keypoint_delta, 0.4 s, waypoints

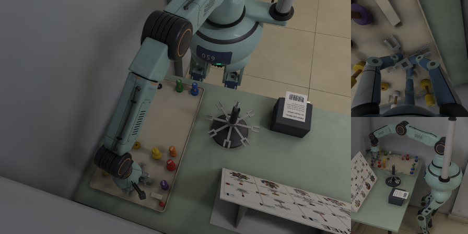R -206 873 196, 0 100 0, -99 0 -16, 20, tips 0 -25 146, 8 4 146, -17 11 146. Base. Camera 1677, -6 89 45, 100 7 0

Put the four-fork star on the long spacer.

R499492501487500496517500500t500506498i492496495m508494496 B500500500
